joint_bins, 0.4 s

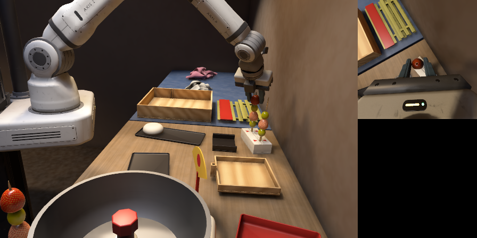R joints 19 42 90 50 41 82, 719 -106 160, 42 38 -82, 68 -74 0, 32. Torso joints 546. Camera 222 -904 411, 25 90 -35, 97 -26 3

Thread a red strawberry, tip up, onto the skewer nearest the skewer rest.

128 128 129 128 128 128 68 128
